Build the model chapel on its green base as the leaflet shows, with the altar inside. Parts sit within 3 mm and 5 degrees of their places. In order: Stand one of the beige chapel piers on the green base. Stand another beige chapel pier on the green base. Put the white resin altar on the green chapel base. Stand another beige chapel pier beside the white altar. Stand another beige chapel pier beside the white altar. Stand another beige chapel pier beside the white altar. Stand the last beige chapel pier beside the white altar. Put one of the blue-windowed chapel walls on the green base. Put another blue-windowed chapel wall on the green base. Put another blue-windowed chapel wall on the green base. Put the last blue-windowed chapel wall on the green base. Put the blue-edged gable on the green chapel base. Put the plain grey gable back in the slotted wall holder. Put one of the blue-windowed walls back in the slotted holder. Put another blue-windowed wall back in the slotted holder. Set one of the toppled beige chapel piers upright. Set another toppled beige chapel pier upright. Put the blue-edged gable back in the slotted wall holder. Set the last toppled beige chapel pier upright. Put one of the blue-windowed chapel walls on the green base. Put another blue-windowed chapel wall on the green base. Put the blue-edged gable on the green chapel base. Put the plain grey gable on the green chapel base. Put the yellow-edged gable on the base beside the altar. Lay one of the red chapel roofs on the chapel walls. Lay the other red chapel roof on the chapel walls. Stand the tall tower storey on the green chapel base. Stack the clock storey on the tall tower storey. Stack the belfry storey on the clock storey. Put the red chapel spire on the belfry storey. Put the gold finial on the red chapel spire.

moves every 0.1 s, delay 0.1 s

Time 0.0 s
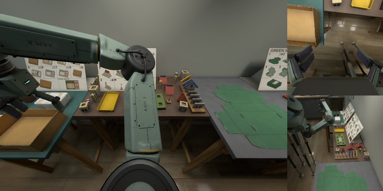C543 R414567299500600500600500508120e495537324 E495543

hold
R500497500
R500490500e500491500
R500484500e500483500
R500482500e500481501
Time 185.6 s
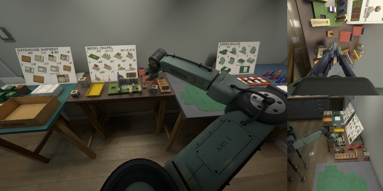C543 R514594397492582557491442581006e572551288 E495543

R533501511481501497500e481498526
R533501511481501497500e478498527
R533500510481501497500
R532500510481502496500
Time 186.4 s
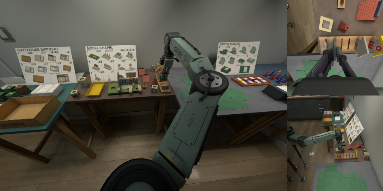C543 R540595405498600506491494599006e551552313 E495543

R507514502
R503513501
R501509500
R500507500
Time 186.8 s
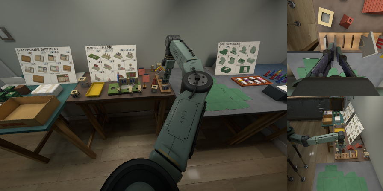C543 R544600406500600500492500600006e547555317 E495543

R500504500
R500503500
hold
R500501500
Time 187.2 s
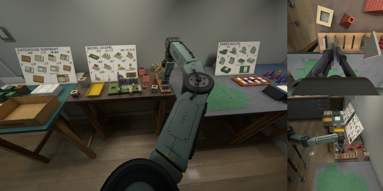C543 R544602406500600500492500600006e548556316 E495543

hold
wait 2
R500503501e499498500
R500507501
R499509501499499501500
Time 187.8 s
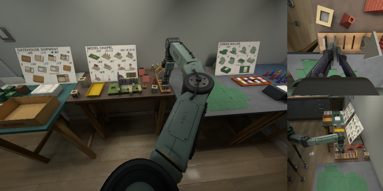C543 R544603406500600500492500600006e548556316 E495543

R500510500
R500508500
R500506500
R500505500
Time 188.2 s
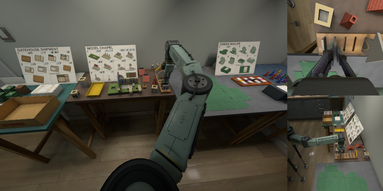C543 R544607406499600499491501600006e548558317 E495543

R500505500
R500507500
R500508500
R500508500
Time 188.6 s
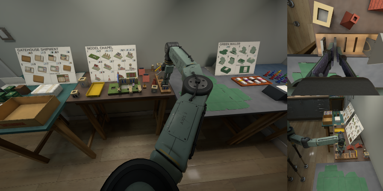C543 R544609406499600499491501600006e549559317 E495543

R500506500
R500504500
hold
hold
